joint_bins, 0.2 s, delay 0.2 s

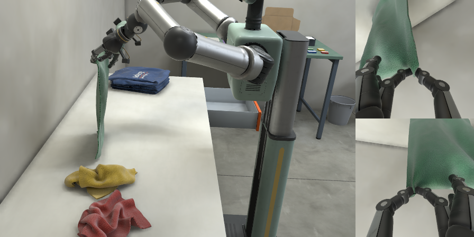R joints 126 33 -106 105 -64 -10 57, 674 -104 1229, 71 15 -69, -24 97 -4, 0, tips 0 -11 144, 23 78 145, 0 7 146, -23 82 144. L joints 112 39 -87 106 -72 -17 29, 673 112 1232, 72 -20 -66, 48 83 27, 0, tips 0 7 146, 23 -77 146, 0 -9 146, -23 -84 143. Torso joints 757. Base. Camera 338 1507 1625, 0 -91 -41, -100 -2 5

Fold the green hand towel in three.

127 129 128 140 125 127 137 0 128 128 128 128 128 128 128 128 128 128 128 128 134 129 117 142 127 128 156 0 128 128 128 128 128 128 128 128 128 128 128 128 128 128 128 128
